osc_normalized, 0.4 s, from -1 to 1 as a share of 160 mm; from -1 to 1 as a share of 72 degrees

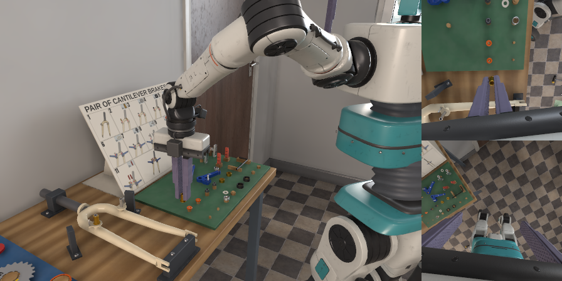R 365 73 470, 0 0 -100, 0 -100 0, 128. L 133 575 85, 0 0 -100, -68 -73 0, 11. Base. Camera -550 754 513, 87 -32 -37, -34 -94 1

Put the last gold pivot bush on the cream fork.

[0.000, 0.000, 0.000, 0.000, 0.000, 0.000, -1.00, 0.203, 0.626, 0.151, -0.001, 0.003, 0.138, 1.00, 0.000, 0.000, 0.000]
